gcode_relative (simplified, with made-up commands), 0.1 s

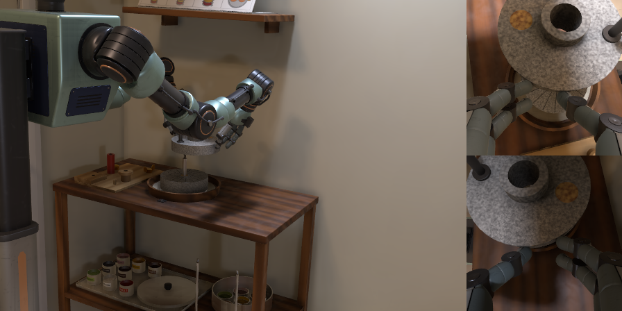R 635 -66 1044, -8 50 -86, 99 13 -1, 28, tips 0 -23 146, 12 22 147, -12 21 146. L 631 111 1042, -6 -49 -87, -100 9 2, 28, tips 0 23 146, 12 -22 147, -12 -21 147. Base. Camera -776 -1218 1490, 76 60 -26, 63 -78 5

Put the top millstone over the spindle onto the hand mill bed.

T1 G91 G1 X0.0 Y0.0 Z0.0 A0.0 B0.0 C0.0 S12.4
T2 G91 G1 X0.0 Y0.0 Z0.0 A0.0 B0.0 C0.0 S12.7
M100 (base) -0.4 3.6 0.0
